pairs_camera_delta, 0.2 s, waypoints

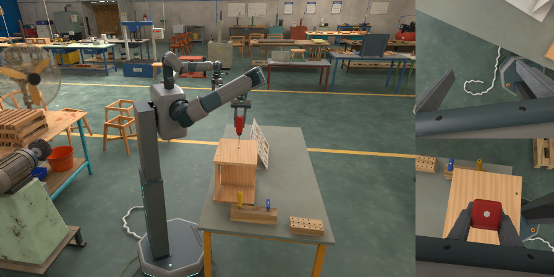R 203 -82 1836, -9 99 -7, -98 -7 19, 42. L 76 -337 2365, 1 90 44, 37 40 -84, 128. Base. Camera 1220, -1 -90 -44

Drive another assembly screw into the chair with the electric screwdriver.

R: position x=+0 y=+8 z=+4 rotation rx=+0.3 ry=+1.1 rz=+0.8 grip=-9 | L: position x=+1 y=+0 z=+0 | base forward=+0 left=+0 turn_left=+0.0
